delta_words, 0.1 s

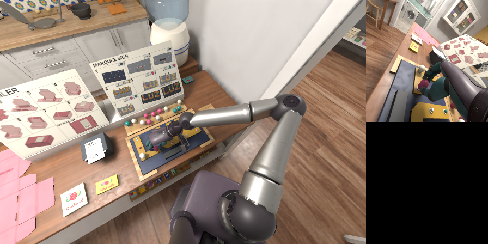R -137 650 239, -26 96 -7, -94 -27 -23, 18, tips 15 30 124, 24 63 125, 7 62 125, -10 42 56, -22 42 51. Base. Camera 719, 0 86 51, 100 0 0

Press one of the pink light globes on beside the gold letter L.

R left 4 down 9 away 1 close 14t502524492i498488496m499488495r500500501l501499501 B500500500
